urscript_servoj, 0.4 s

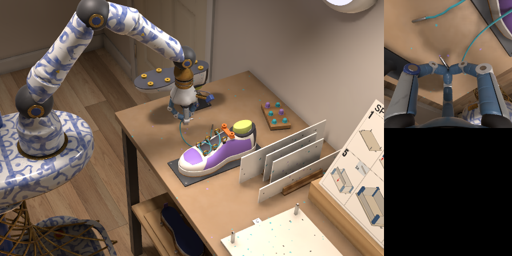R joints 9 31 0 101 0 47 155, 523 -75 56, 0 0 -100, -97 -26 0, 1, tips 0 -10 132, 10 5 133, -4 2 132. Torso joints 467. Base. Camera -128 -1460 1313, 34 69 -65, 90 -43 2
servoj([0.1561, 0.5382, -0.0079, 1.7712, 0.0065, 0.8274, 2.7106])
rq_move(252)
set_thumb([0.000, -0.010, 0.132])
set_index([0.010, 0.005, 0.133])
set_middle([-0.004, 0.002, 0.132])
set_torso([0.467])
set_base([0.000, 0.000, 0.0000])

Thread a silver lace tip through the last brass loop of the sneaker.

servoj([0.1686, 0.4900, -0.0277, 1.7021, 0.0198, 0.9394, 2.8524])
rq_move(255)
set_thumb([0.000, -0.006, 0.130])
set_index([0.003, 0.002, 0.129])
set_middle([0.001, -0.001, 0.128])
